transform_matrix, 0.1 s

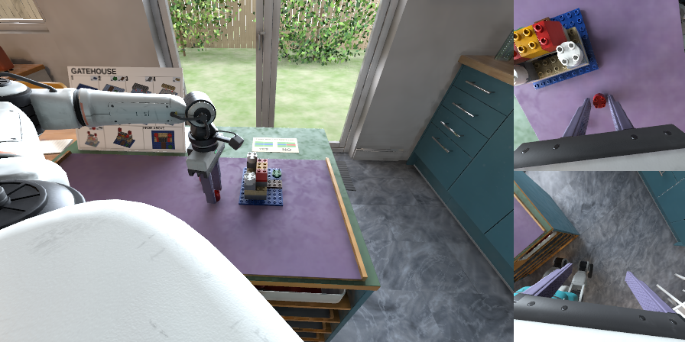R 360 -270 347, 0 0 -100, 0 -100 0, 128. L 332 475 33, 0 0 -100, -81 -59 0, 42. Base. Head 48 41. Camera 126 63 501, 51 56 -66, 74 -67 0
right matrix: 1.000 0.000 0.000 0.360 0.000 -1.000 0.002 -0.270 0.000 -0.002 -1.000 0.347; gripper: 0.128
left matrix: 0.586 -0.811 0.000 0.332 -0.811 -0.586 0.002 0.475 -0.001 -0.001 -1.000 0.033; gripper: 0.042
base: 0.000 0.000 0.000
head: 0.837 0.715

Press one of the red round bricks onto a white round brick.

left matrix: 0.586 -0.810 0.001 0.332 -0.810 -0.586 0.002 0.475 -0.001 -0.002 -1.000 0.032
head: 0.836 0.715
